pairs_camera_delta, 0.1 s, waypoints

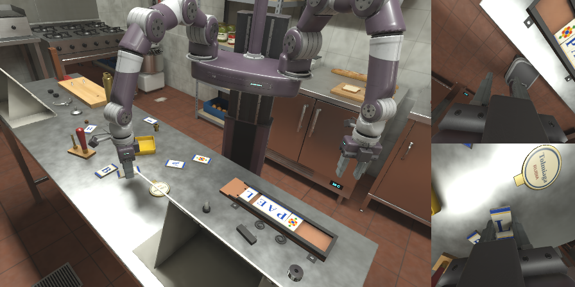R -305 95 891, -6 83 56, 44 52 -73, 36. L 418 93 801, -6 83 56, -99 -12 7, 43. Base. Camera 639, 6 -83 -55

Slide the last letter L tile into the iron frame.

R: position x=+117 y=-24 z=-18 rotation rx=-2.6 ry=+41.7 rz=+28.1 grip=-7 | L: position x=+0 y=+0 z=+0 rotation rx=+0.0 ry=+0.0 rz=+0.1 | base forward=+0 left=+0 turn_left=+0.0
